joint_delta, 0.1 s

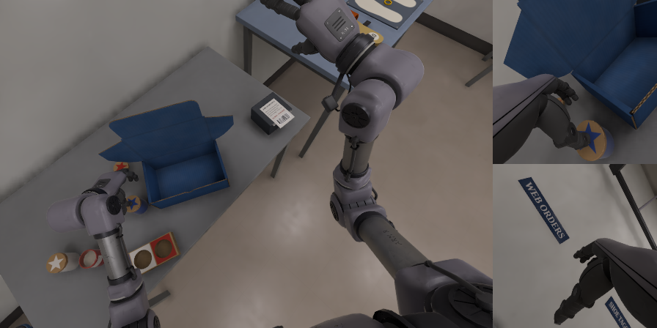R joints 27 14 134 35 -62 -20, 576 -214 473, 86 20 -48, 34 48 81, 96, tips 15 -12 123, 26 105 124, 5 106 125, -16 106 122, -40 102 103. L joints 6 10 112 18 -82 -10, 499 291 77, -1 0 -100, -97 26 1, 66, tips 15 -6 124, 24 -87 126, 5 -87 125, -11 -40 66, -27 -38 59. Torso joints 472. Base. Camera 215 -17 759, 35 -11 -93, -31 -95 0

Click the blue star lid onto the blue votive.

R500503503500498504500 L491503504505509501499t500500501i500500500m500501500r500500500l500500500 T499 B500500500
